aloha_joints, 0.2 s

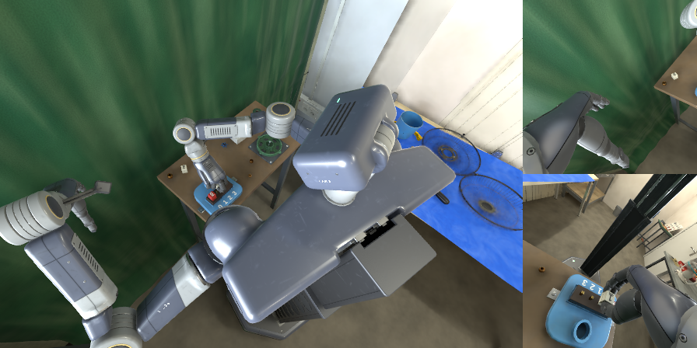R joints -22 82 -85 43 111 -110 -123, 366 123 108, 0 0 -100, -97 -23 1, 16, tips 16 33 124, 24 64 125, 6 64 125, -10 42 56, -22 42 51. L joints 94 81 -41 99 87 -103 -1, 353 476 325, 0 0 -100, -100 0 0, 96, tips 15 12 123, 21 -106 124, 4 -106 125, -13 -107 122, -28 -104 102. Torso joints 598. Base. Camera -63 297 956, 39 -34 -86, -53 -84 9
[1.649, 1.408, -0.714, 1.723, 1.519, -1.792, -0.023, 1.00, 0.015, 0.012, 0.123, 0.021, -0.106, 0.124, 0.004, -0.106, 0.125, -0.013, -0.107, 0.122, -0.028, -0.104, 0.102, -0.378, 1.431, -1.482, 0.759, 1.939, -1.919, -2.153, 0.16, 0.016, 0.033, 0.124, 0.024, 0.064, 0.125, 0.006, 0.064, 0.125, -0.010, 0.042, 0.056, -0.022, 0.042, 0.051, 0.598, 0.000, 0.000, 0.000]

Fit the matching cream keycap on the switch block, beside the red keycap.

[1.647, 1.411, -0.713, 1.723, 1.520, -1.792, -0.020, 1.00, 0.015, 0.012, 0.123, 0.021, -0.106, 0.124, 0.004, -0.106, 0.125, -0.013, -0.107, 0.122, -0.028, -0.104, 0.102, -0.424, 1.419, -1.525, 0.726, 1.934, -1.905, -2.227, 0.01, 0.017, 0.051, 0.117, 0.022, 0.054, 0.122, 0.006, 0.055, 0.121, -0.010, 0.042, 0.056, -0.021, 0.041, 0.052, 0.598, 0.000, 0.000, 0.000]
